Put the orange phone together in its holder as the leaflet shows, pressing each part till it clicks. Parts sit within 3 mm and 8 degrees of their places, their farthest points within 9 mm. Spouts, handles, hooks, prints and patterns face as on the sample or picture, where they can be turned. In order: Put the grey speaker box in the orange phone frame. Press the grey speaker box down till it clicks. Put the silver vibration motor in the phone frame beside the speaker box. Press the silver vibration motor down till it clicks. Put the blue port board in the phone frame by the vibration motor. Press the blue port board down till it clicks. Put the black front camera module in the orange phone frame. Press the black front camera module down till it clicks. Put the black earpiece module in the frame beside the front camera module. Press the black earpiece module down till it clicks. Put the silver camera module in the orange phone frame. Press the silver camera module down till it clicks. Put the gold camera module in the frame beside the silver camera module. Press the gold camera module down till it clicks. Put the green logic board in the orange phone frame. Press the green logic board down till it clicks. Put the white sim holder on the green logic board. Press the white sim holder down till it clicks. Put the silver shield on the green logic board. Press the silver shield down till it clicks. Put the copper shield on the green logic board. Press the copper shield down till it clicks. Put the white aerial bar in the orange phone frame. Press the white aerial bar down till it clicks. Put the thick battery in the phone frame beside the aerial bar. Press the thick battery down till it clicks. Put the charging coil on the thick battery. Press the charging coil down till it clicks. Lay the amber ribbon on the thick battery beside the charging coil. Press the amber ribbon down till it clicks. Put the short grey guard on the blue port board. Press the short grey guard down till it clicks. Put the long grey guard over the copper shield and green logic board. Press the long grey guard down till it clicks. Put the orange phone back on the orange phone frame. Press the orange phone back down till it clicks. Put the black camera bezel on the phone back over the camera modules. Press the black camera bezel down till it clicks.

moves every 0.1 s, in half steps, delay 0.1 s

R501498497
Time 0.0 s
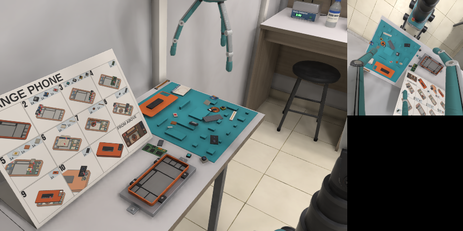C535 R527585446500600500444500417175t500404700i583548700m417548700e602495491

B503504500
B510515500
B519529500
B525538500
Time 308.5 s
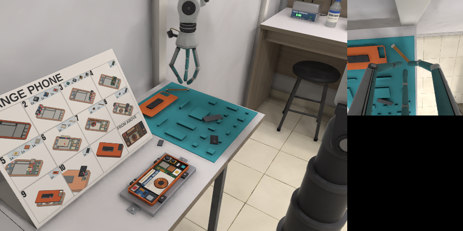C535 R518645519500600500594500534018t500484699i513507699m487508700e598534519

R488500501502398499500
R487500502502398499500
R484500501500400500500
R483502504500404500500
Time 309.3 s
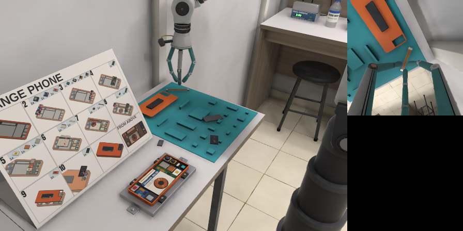C535 R513646521500600500513500599018t500484699i513507699m487508700e594537517

hold
hold
hold
hold
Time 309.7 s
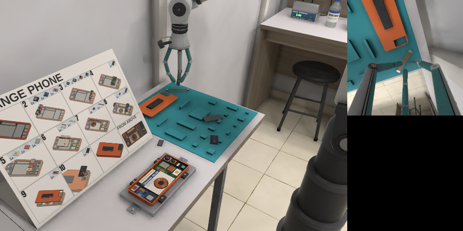C535 R511647522500600500494500600018t500484699i513507699m487508700e592539516

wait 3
R501516497e491506497
R501532497e491516494
R501538497
R501532497
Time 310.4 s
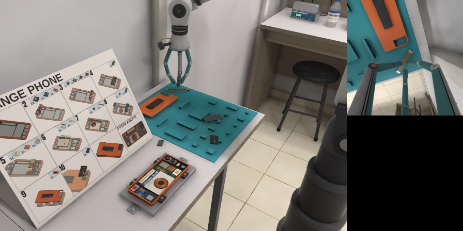C535 R511650522500600500494500600018t500484699i513507699m487508700e591539516

R501522497
R501514497
R501506497
hold
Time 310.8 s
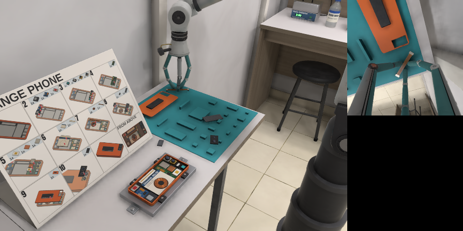C535 R511654522500600500494500600018t500484699i513507699m487508700e590542515

hold
Rt500503500i498499500m502498500
Rt500505500i496498500m504497500
hold
Rt500505500i496498500m504497500
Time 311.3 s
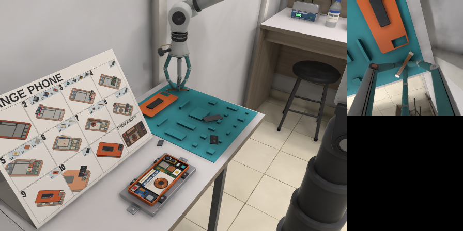C535 R510655522500600500494500600016t500486699i512507699m487508699e590542515

Rt500505500i496498500m504497500
Rt500505500m505497500
Rt500505500i496498500
Rt500500499i496497500m505497500
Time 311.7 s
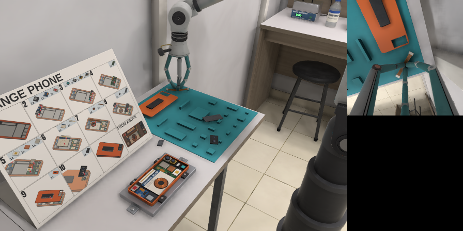C535 R511655522500600500494500600005t500493700i507504699m491505700e590542515

Rm506497500
Rt500500499i496496499m506496499
Rt500505499i496497498m505497497
Rt500506499
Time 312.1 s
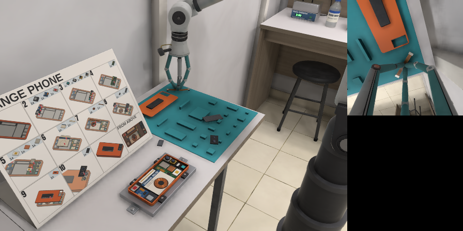C535 R511654522500600500494500600002t500492699i505503700m493504701e590542515

Ri497498498
hold
hold
R501494497
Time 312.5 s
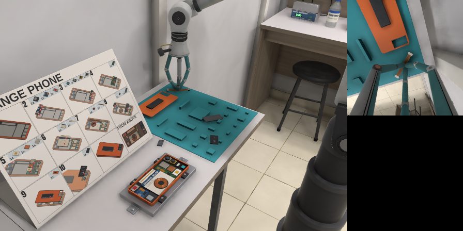C535 R510655522500600500494500600000t500494699i505504699m494504699e590542515

R501488497
R501480497
R501472497
R501464497
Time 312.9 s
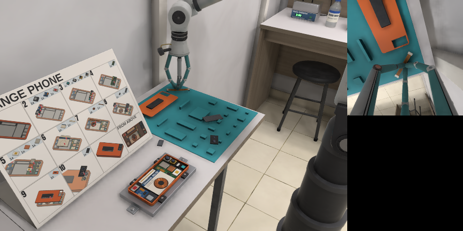C535 R510654522500600500494500600000t500495699i505504699m494504699e591541515

R501462497
R501470497
R501482497
hold
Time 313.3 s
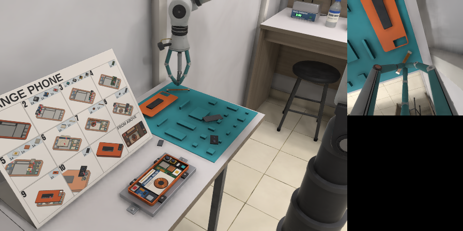C535 R510649522500600500494500600000t500495699i505504699m494504699e592539516

hold
hold
R502502496t500502499i498498499m503498499
R502506496t500497500i502500500m499500500
R504512495t500492500i506503500m494503500
